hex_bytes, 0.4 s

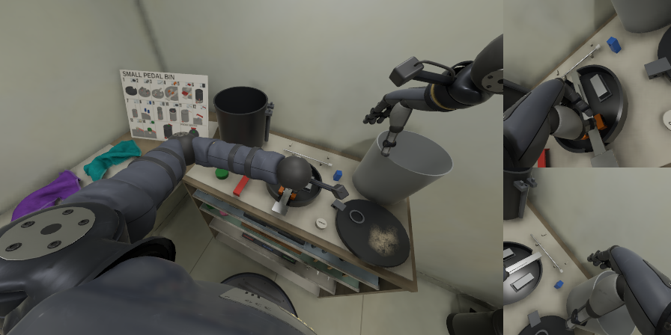R 304 263 320, 0 100 0, 12 0 99, 96, tips 15 -12 123, 21 106 124, 4 106 125, -13 107 122, -28 104 102. L 148 476 298, -1 100 0, -46 -1 -89, 0, tips 15 -38 124, 16 -56 125, 6 -44 74, -10 -40 65, -21 -39 59. Base. Camera 545, 0 78 63, 100 0 0

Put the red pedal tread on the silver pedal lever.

8008008008008008000008008008008008008008008008008008008008008008006FE7E8717800800800FFF800800800800800800800800800800800800800800800800800800
